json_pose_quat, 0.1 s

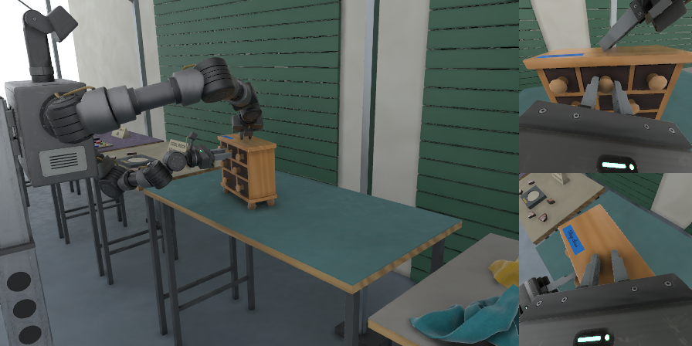R 719 -36 257, 33 70 -63, 91 -42 0, 22. L 640 -19 198, 100 -9 0, -9 -96 -26, 25. Base. Camera -131 -1437 574, 52 81 -27, 83 -55 -3
{"right": {"position": [0.719, -0.036, 0.257], "rotation": [0.230, -0.760, -0.487, -0.364], "gripper": 0.022}, "left": {"position": [0.640, -0.019, 0.198], "rotation": [0.061, -0.697, 0.127, -0.703], "gripper": 0.025}, "base": [0.000, 0.000, 0.000]}

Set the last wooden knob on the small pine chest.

{"right": {"position": [0.719, -0.036, 0.249], "rotation": [0.226, -0.764, -0.488, -0.358]}, "left": {"position": [0.644, -0.020, 0.197], "rotation": [0.066, -0.697, 0.132, -0.702], "gripper": 0.000}}
